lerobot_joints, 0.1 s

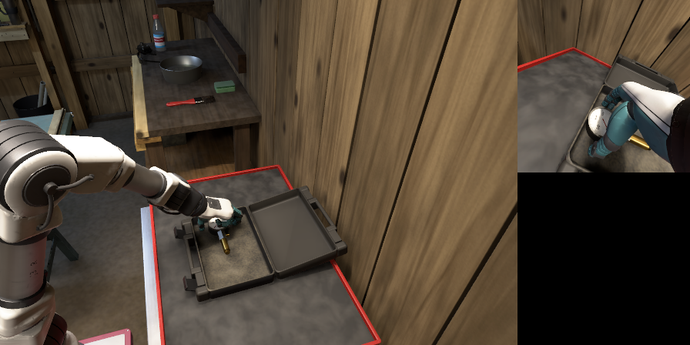R joints -80 -15 -130 130 91 -22 -62, 547 -534 983, 21 1 -98, 3 -100 0, 80, tips 15 -1 124, 23 94 125, 6 94 125, -10 40 66. Camera -187 -434 1731, 76 -23 -61, -29 -96 0
{"j1.pos": -79.6, "j2.pos": -15.3, "j3.pos": -130.4, "j4.pos": 130.3, "j5.pos": 91.1, "j6.pos": -22.0, "j7.pos": -62.5, "grip.pos": 84, "thumb_x.pos": 14.8, "thumb_y.pos": -0.9, "thumb_z.pos": 124.1, "index_x.pos": 23.4, "index_y.pos": 94.2, "index_z.pos": 125.4, "middle_x.pos": 6.3, "middle_y.pos": 94.3, "middle_z.pos": 125.3, "ring_x.pos": -10.0, "ring_y.pos": 40.4, "ring_z.pos": 66.2}

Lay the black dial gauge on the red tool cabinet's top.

{"j1.pos": -79.5, "j2.pos": -15.2, "j3.pos": -130.4, "j4.pos": 130.3, "j5.pos": 91.1, "j6.pos": -22.0, "j7.pos": -62.5, "grip.pos": 72, "thumb_x.pos": 14.8, "thumb_y.pos": 5.5, "thumb_z.pos": 124.2, "index_x.pos": 23.4, "index_y.pos": 88.9, "index_z.pos": 125.4, "middle_x.pos": 6.3, "middle_y.pos": 89.1, "middle_z.pos": 125.3, "ring_x.pos": -10.0, "ring_y.pos": 40.3, "ring_z.pos": 66.8}
